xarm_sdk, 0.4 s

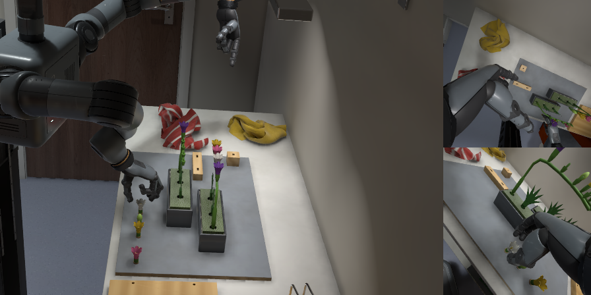R 348 14 71, 0 -1 -100, 83 55 0, 42, tips 16 17 123, 26 76 125, 6 76 124, -13 40 67. L 488 424 388, -11 -85 -52, -26 -48 84, 70, tips 17 12 122, 29 -105 124, 6 -44 75, -13 -41 66. Base. Camera 752 -1475 1092, -11 87 -48, 98 18 9
right.set_servo_cartesian([348.2, 14.3, 71.0, -179.8, 0.3, 123.4])
right.set_gripper_position(372)
right.move_thumb(16.5, 17.3, 123.4)
right.move_index(26.2, 75.8, 125.0)
right.move_middle(5.6, 75.9, 124.3)
right.move_ring(-13.1, 40.1, 66.6)
left.set_servo_cartesian([487.6, 423.8, 387.7, 121.8, -9.7, -13.4])
left.set_gripper_position(623)
left.move_thumb(16.6, 12.4, 122.0)
left.move_index(28.9, -104.9, 123.9)
left.move_middle(5.6, -44.0, 74.9)
left.move_ring(-13.2, -40.7, 66.1)
base.move(0.0, 0.0, 0.0)

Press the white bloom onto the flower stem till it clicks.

right.set_servo_cartesian([348.9, 13.7, 36.6, -179.8, 0.3, 123.4])
right.set_gripper_position(257)
right.move_thumb(16.5, 23.9, 123.5)
right.move_index(25.4, 68.4, 124.6)
right.move_middle(5.6, 68.5, 124.3)
right.move_ring(-13.3, 40.0, 66.0)
left.set_servo_cartesian([487.8, 423.8, 387.7, 121.8, -9.7, -13.4])
left.set_gripper_position(625)
left.move_thumb(16.7, 12.1, 122.2)
left.move_index(28.8, -104.6, 123.9)
left.move_middle(5.6, -44.1, 74.3)
left.move_ring(-13.2, -40.6, 66.2)
base.move(-0.1, 0.0, 0.0)
